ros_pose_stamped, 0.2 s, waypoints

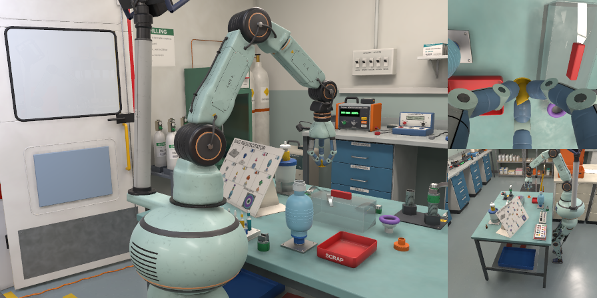R 459 -124 1041, 8 4 -100, 89 -45 6, 9, tips 0 -12 146, 12 7 146, -10 6 146. Base. Camera -758 -821 1342, 71 69 -18, 69 -72 -3
pose: {position: {x: 0.4590, y: -0.1235, z: 1.0412}, orientation: {x: 0.850, y: 0.525, z: 0.046, w: 0.005}}
gripper: {position: 0.0089}
thumb: {thumb_x: 0.0000, thumb_y: -0.0124, thumb_z: 0.1460}
index: {index_x: 0.0116, index_y: 0.0065, index_z: 0.1456}
middle: {middle_x: -0.0101, middle_y: 0.0057, middle_z: 0.1461}
base: {forward: 0.0000, left: 0.0000, turn_left: 0.000}

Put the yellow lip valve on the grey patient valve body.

pose: {position: {x: 0.3669, y: -0.1287, z: 1.0712}, orientation: {x: 0.835, y: 0.549, z: 0.042, w: 0.001}}
gripper: {position: 0.0000}
thumb: {thumb_x: 0.0000, thumb_y: -0.0042, thumb_z: 0.1420}
index: {index_x: 0.0013, index_y: 0.0009, index_z: 0.1399}
middle: {middle_x: 0.0010, middle_y: -0.0012, middle_z: 0.1398}
base: {forward: 0.0002, left: 0.0000, turn_left: 0.000}
